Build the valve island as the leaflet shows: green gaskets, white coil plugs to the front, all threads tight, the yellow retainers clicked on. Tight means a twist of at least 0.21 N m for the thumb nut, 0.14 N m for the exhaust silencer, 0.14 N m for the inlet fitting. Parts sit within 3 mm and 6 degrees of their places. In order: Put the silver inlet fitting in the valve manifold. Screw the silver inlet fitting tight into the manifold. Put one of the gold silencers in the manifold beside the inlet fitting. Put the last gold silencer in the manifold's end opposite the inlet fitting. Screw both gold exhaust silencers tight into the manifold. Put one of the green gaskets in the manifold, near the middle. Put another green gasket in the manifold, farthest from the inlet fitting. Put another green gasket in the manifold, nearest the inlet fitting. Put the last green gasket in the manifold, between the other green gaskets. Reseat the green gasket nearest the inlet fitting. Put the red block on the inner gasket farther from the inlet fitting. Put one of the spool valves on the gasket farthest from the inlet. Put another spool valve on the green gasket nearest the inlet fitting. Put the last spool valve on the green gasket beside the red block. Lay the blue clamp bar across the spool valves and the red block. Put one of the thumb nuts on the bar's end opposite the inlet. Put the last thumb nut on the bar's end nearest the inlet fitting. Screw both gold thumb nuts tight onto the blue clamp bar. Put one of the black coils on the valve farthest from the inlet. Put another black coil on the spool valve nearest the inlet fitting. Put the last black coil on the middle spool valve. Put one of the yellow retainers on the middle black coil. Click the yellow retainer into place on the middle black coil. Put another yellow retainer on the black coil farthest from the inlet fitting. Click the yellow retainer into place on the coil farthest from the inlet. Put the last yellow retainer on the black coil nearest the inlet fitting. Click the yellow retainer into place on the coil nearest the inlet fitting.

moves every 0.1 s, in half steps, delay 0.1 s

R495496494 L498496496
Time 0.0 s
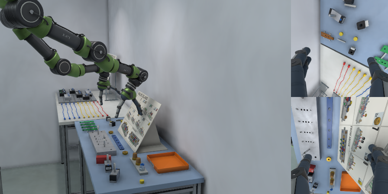C512 R476620682500600500589500545126t500425646i512574647m488574647e436528633 L437620790533588535419545463126t500575645i512426647m488426647e371556716

R483494493498496501500e493518499 L494494492501506502500
R467494492496488504500e480530496 L484492486502514504500
R445498498496474509500e472526507 L471484472503530510500
R428500509499458512500e473502527 L454474461506550517500
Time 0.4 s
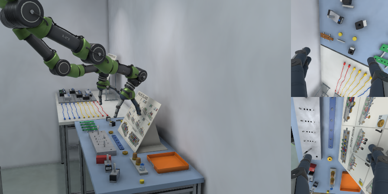C512 R472620682498600498586503551126t500425646i512574647m488574647e433532633 L435619789533588533415543470126t500575645i512426647m488426647e369558714

R428510518511442517500e476492523 L437464444509572522500
R442520513530428525500e484512504 L421456432511592526500
R479526493554426531500e498550465 L412452423511604526500
R515522468571428534500e512574425 L410450418512610528500
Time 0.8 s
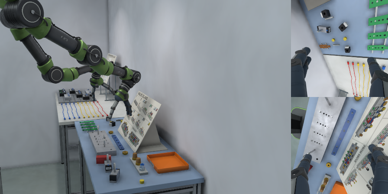C512 R462624686483598509559503580126t500425646i512574647m488574647e429535634 L422612779535591521407531518126t500575645i512426647m488426647e358569703

R547512437580436530500 L412452417512608528500
R561500412582442522500 L417454418511604526500
R564488390581448511500 L421456421509602527500
R555476368580448500500 L417454418509606527500
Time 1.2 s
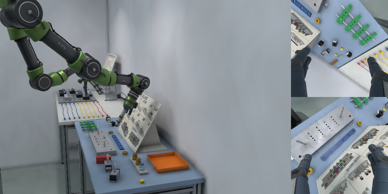C512 R471624674461581543529466590126t500425646i512574647m488574647e431551614 L408604764529596506433515573126t500575645i512426647m488426647e345576690

R540466348575446489500 L414448413508610530500
R521460335568446480500 L414442409508612530500
R507458331558448469500 L418442411508606530500
R498460329548448454500 L427446420509594527500
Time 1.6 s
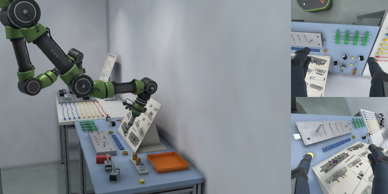C512 R476618647452564560497430572126t500425646i512574647m488574647e422566592 L392595749512599498490504599126t500575645i512426647m488426647e333580679

R494460331538446441500 L440454434509576522500
R486460333526444431500 L457466454506556517500
R479454336510444426500 L472480471504536512500
R471448343493446423500 L485490487
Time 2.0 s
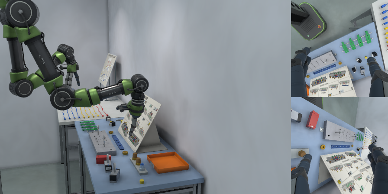C512 R474611617458571557449430550126t500425646i512574647m488574647e405576579 L384588740501600500528500596126t500575645i512426647m488426647e327580672

R466438347475448423500
R462426356459450427500
R460418370447456435500
R465416394443464448500
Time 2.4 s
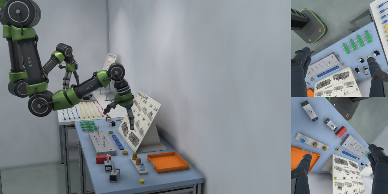C512 R468599591482594530412471538126t500425646i512574647m488574647e385580574 L383588739499600500531500595126t500575645i512426647m488426647e327580672

R471424420447474461500
R481442449458484474500
R489462470471492483500
R496480487
